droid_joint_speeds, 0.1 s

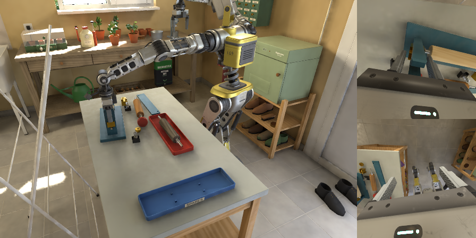R joints 126 3 -100 68 -54 96 -116, 436 31 412, 0 0 -100, 0 -100 0, 110. L joints 55 100 -101 39 131 -68 -3, 104 780 118, 0 0 -100, 91 -40 0, 51. Torso joints 433. Base. Camera -908 1183 720, 66 -56 -51, -65 -76 0

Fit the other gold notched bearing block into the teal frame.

[0.00, 0.01, 0.00, 0.02, 0.00, 0.00, 0.00, 0.00, -0.05, 0.18, 0.43, 0.22, -0.37, -0.14, 0.19, 0.54, 0.000, 0.000, 0.000, 0.00]
